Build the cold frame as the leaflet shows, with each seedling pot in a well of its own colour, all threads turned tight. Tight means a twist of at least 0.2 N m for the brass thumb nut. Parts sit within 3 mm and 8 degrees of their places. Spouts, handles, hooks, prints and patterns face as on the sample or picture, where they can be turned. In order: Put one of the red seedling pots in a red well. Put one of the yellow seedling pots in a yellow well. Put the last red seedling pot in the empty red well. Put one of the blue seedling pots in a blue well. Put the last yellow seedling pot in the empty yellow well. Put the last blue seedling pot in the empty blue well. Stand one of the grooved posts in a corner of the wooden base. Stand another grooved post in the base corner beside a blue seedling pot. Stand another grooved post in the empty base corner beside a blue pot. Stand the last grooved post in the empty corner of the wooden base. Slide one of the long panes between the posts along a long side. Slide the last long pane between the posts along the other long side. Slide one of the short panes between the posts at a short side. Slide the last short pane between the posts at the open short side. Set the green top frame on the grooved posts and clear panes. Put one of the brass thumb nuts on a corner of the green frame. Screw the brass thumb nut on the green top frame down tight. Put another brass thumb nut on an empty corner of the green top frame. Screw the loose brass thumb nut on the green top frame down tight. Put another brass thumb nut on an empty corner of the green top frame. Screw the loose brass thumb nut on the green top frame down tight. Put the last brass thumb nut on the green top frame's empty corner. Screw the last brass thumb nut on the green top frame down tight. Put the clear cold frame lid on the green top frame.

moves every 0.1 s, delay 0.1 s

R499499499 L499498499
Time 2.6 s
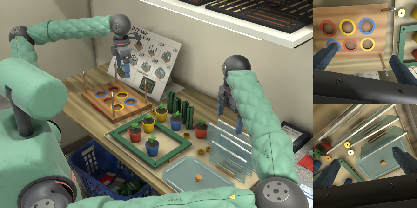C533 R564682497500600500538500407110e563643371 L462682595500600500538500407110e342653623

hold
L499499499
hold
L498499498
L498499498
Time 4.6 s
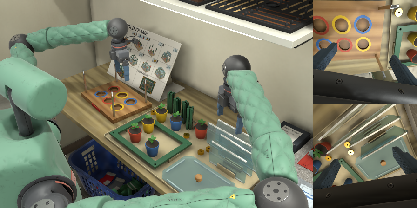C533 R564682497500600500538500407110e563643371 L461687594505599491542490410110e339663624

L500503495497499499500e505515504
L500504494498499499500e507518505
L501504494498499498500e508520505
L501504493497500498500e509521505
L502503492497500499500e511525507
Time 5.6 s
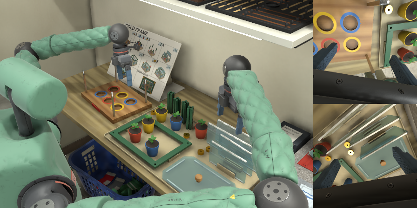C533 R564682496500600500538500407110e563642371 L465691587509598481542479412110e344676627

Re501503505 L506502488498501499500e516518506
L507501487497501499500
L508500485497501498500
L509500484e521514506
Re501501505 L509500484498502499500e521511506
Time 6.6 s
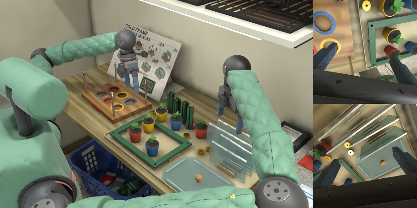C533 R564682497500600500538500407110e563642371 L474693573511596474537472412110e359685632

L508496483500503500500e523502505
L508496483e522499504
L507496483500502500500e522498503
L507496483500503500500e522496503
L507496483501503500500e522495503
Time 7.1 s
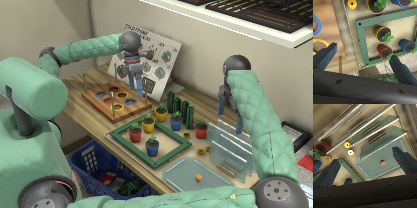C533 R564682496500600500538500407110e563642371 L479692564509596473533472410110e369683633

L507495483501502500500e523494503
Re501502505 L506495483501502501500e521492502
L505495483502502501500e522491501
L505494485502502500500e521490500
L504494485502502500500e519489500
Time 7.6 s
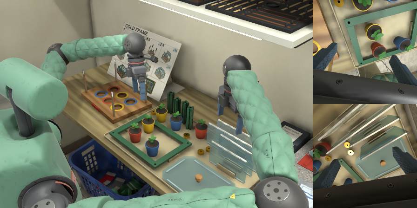C533 R564682496500600500538500407110e563642371 L482690556507597476530475408110e379678634

L504494486502502501500e517488501
L503495486503501501500e518487500
L503495486503501501500e517487500
L503495487503501501500e517486499
L502495488503501501500e515486499
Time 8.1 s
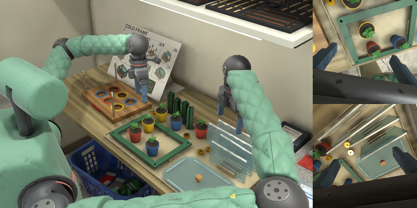C533 R564682496500600500538500407110e563642371 L485688550505598480528480406110e387671634

L502494488503501500500e515486498
L501494489503501500500e512485498
L501495490503501501500e513486498
L501495491503501501500e512484497
L500496492503500501500e511486497
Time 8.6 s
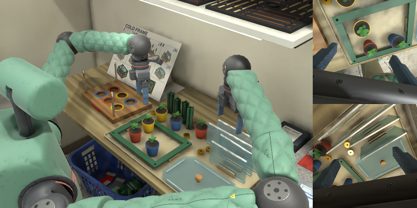C533 R564682496500600500538500407110e563642371 L486686545503599485527485405110e392662633

L500495492504500501500e510485498
L500495493e509486497
L500495493503500500500e508486497
L499496494503500500500e508486496
L499496495503500501500e507487497
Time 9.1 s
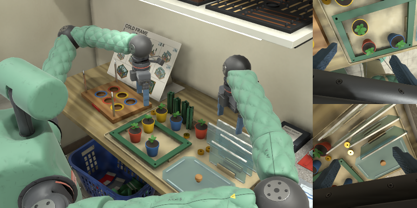C533 R564682496500600500538500407110e563642371 L486685542502600492527492404110e396654632

L499496495503500501500e507488497
L499496496503499500500e506490497
L499497496503499500500e505489497
L499497496e505491497
L499496496502500500500e506492497
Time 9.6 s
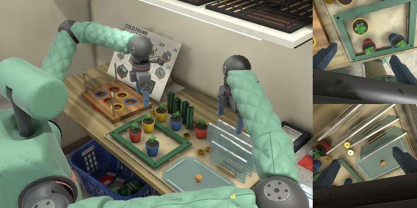C533 R564682496500600500538500407110e563642371 L486684541501600496528496404110e397647630

L499497497502500500500e505492497
L499497498502500500500e504492497
L499498498502500501500e505494498
L499497498e505495498
L499498498501499500500
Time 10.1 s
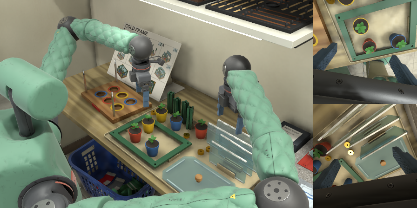C533 R564682496500600500538500407110e563642371 L486683540500600499528499404110e398643629

L499498498
L499498498501500500500
hold
hold
hold
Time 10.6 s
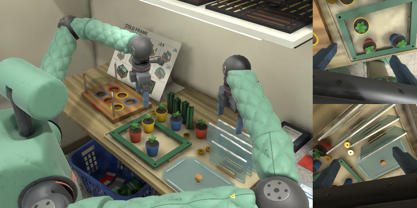C533 R564682496500600500538500407110e563642371 L486683540500600500528500404110e398642629

hold
hold
L498497498
L498497497
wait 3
L500498499
R501499497 L502498498 B499500502
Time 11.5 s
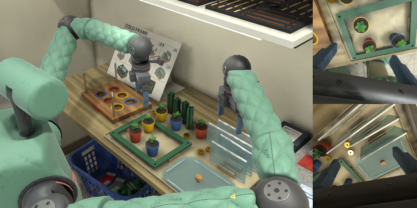C533 R564682496500600500538500407110e563642371 L485682540500600500528500404110e398642628

R503499495500501500500 L505498497500501500500 B498499504
R505498492500502500500 L508499496 B496499507
R508498489500502500500 L511498495500502500500 B494499510
R510498488500502500500 L514498495500503500500 B493499512
R512498487500503500500 L516498494500503500500e520494496 B492498514
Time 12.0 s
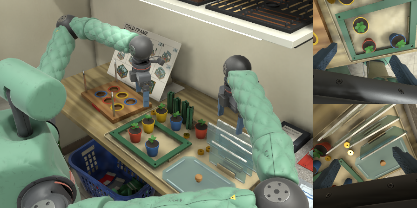C533 R564682496500600499538500407110e562643371 L486682540500600500528500404110e396641626

R514499484500504500500 L519499493500503500500e522493495 B490497516
R516499482500504500500 L522499492501504499500e525494495 B489497519
R517498480501504499500 L524499491501504499500e528496495 B488497520
R519498480501504499500 L526498492500504500500e530495494 B488497521
R520499479500505500500 L527499492500504500500 B487497523
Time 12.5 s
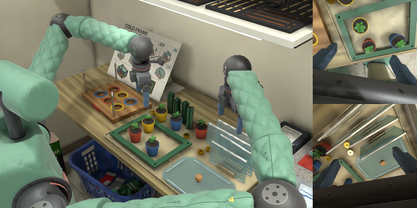C533 R564682496500600500538500407110e562644370 L486682539500600500528500404110e390637620

R520499478500505500500 L528499491500505500500 B486497524
R519499479500505500500 L527499491500505500500 B486496524
R520498478500505500500 L528498490500505499500 B486496524
R521499477500505500500 L529498490500505499500 B486496524
R520499478500504500500 L527498491500505500500e532496493 B486497523
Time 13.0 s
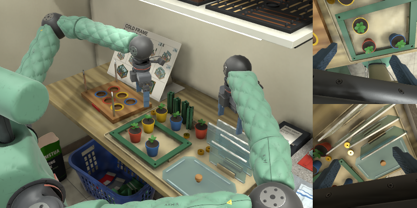C533 R565682496500600500537500407110e561647371 L486682539500600500528500404110e384634612

R520499479500504500500 L527499492500504500500e530495493 B486497523
R518498480500504500500 L525498492500504499500 B487497522
R517498481500504499500 L523499492500504499500 B488497521
R516498483500504499500e499501490 L522498493501504500500 B489497519
R515499485500504500500 L520499494500504500500 B490497518
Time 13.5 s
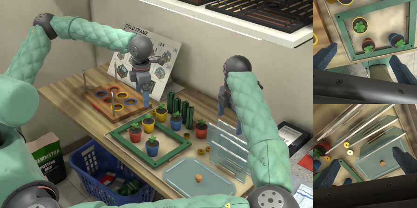C533 R565682496500600500538500407110e560648371 L486682539500600500528500404110e378632604

R512498487500503500500 L517499494500503500500 B491498515
R510499489500502500500 L514499496500502499500 B493498513
R508499491500502500500 L512499497500502499500 B494499511
R505498493500502500500 L508498498500502500500 B495499508
R503498496 L505499498 B496499505
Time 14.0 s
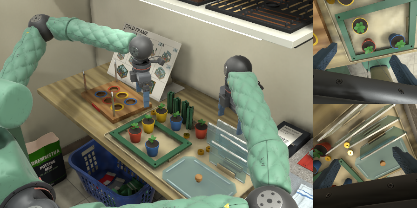C533 R565682496500600500538500407110e559649371 L486682539500600500528500404110e375631599

R501498497
hold
hold
hold
hold
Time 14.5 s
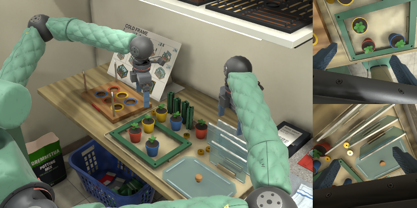C533 R565682496500600500538500407110e559649371 L486683539500600500528500404110e375631599

R499498498 L498500499500500500460
R502497492501500499500 L496505497500500500460
R505496484502500499500 L493512494500500500460
R510494471503500498500 L488521490500500500468
R514493461505500498500 L485529486
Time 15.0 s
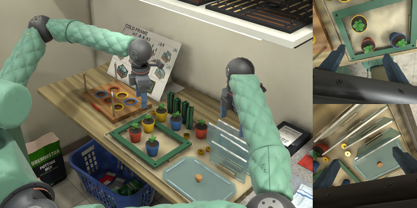C533 R567681489501600503538502407110e559651363 L484688537499600500528500404068e375633600

R517492455506500497500e493510456 L484532485500500499500e501514505
R518492453505500497500e491510456 L486531486e502513504
R518491453505500497500e490511457 L489525490
R518492455505500497500e489513459 L493516495
R519492453506500497500e487514458 L496507499
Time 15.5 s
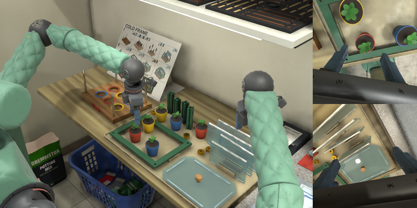C533 R578678465506599513538510408110e554656338 L478702531500600500528500404068e374638602

R518492453506500497500e486515460
R517491453505500497500e485514462
R517491453505500497500e483513462
R518491454505500497500
R518491454505500497500
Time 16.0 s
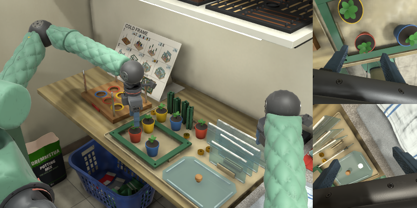C533 R588674440511597523539517410110e544663315 L478703530500600500528500404068e374639602

R517492455505500497500
R515492459505500498500
R512493469504500498500
R507495480
R502497491501500499500
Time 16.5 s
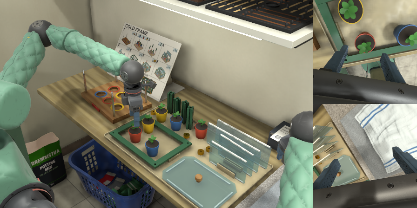C533 R596671422514594531540523411110e536669302 L478703530500600500528500404068e373639602

hold
hold
hold
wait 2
R497497500 L498499501
R497496501 L497499501
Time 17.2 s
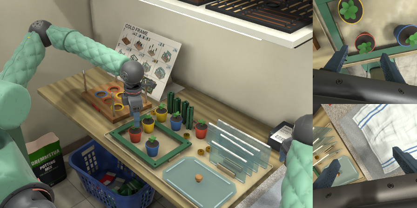C533 R596671421515594531540523411110e535670301 L478703530500600500528500404068e374639602

hold
hold
hold
L500508499
L500517499
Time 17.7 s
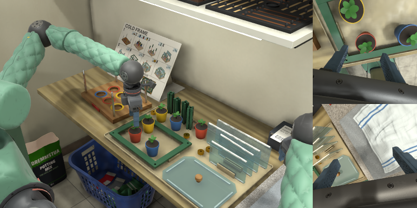C533 R596671421515594531540523411110e536669301 L477703531500600500528500404068e374639602

L500528500
L499533500
R498498500 L498528500
L498518500e508509500
L498508500e506503499
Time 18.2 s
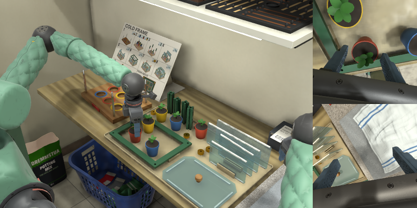C533 R596671422515594531540523411110e536669301 L478718530500600500528500404068e376646604

hold
L499499500
hold
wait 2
L499499500500501500483
hold
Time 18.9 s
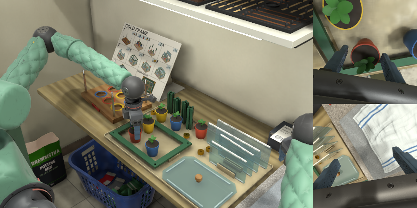C533 R596671421515594531540523411110e536670301 L478719530500600500528500404068e376646604

L499498500500500500500
hold
L498493500
L498485501
L498472504
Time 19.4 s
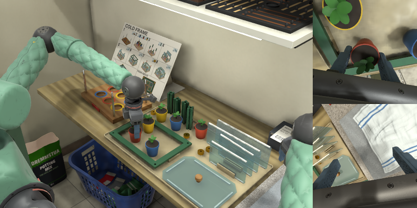C533 R596671421515594531540523411110e536670301 L478718530500600500528500404054e376645604

L496460509
L493454518500497500500e483484498
L490456528500494500500e476486500
L487464535500490500500e473492501
L486473539500485500500e472497502
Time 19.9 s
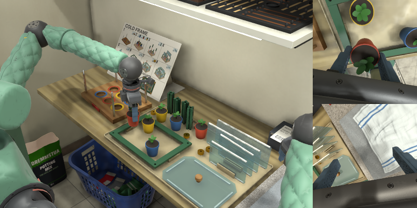C533 R596671421515594531540523411110e536669301 L475698539500600500533500406054e363638603

L486483539500483500500e475501502
L487487538500482500500
L487492537500481500500
L487495537500481500500
L487497537500481500500e481506502
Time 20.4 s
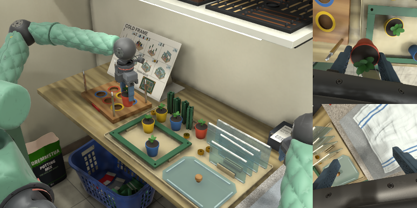C533 R596671421515594531540523411110e536670301 L468691559500600499562499421054e348640604

L487498537501482500500e482504501
L487499537501482500500e484505501
L486499537500481500500e484507501
L486500537500481500500e485507501
L486500538500481500500e486508501
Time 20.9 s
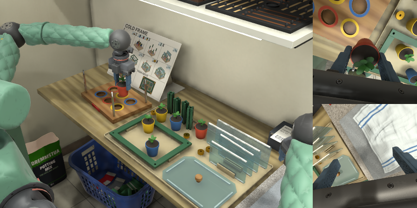C533 R596671421515594531540523411110e536670301 L461690579500600499584500446054e336643605

L487500537500482500500e489505500
L487500538501481500500
L487501538501481500500
L486502538500481500500
L486504537500481500500
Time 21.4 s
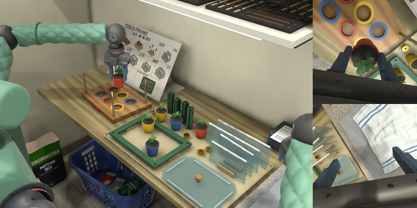C533 R596671421515594531540523411110e536670301 L455691599500600500598500478054e328647604

L487506537500481500500e492504500
L487511538500482500500
L486516541501484500500
L485524540501487500500
L488532533500492500500
